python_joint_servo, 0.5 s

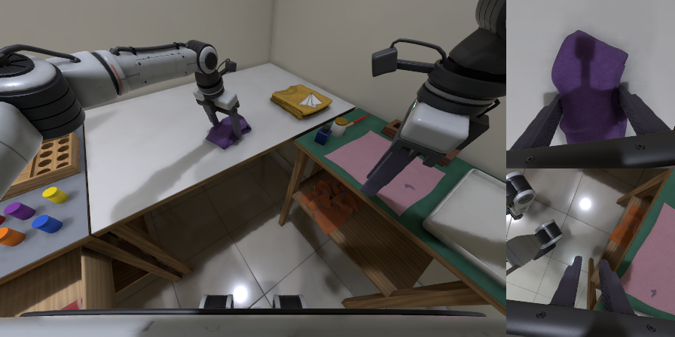R joints 122 59 -99 125 114 -95 16, 340 -231 898, 0 0 -100, 76 -64 0, 29. L joints 97 12 -106 50 103 -70 6, 656 93 774, 19 -11 -97, -52 -86 0, 85. Torso joints 204. Base. Head 0 50. Camera 147 0 1169, 64 0 -77, 0 -100 0
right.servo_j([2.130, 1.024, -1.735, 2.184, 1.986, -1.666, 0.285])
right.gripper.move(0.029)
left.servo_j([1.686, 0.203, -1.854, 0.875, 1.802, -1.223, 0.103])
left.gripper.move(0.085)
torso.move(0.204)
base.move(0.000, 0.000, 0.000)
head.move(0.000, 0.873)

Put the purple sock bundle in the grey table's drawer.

left.servo_j([1.685, 0.200, -1.853, 0.873, 1.800, -1.223, 0.104])
left.gripper.move(0.061)
